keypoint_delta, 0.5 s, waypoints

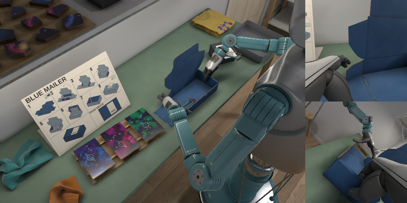R 298 1036 1014, -19 98 -9, -70 -20 -68, 0, tips 15 38 124, 16 60 124, 6 45 63. L 126 1033 832, 45 74 50, 75 -1 -66, 96, tips 19 37 105, 21 -130 107, 4 -130 108. Base. Camera 1856, 1 77 63, 100 -1 0

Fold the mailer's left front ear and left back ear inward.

R500506500502501500502502500t500506498i500498500m500499501 L503503505496505497496503498t497499501i500522516m500520516
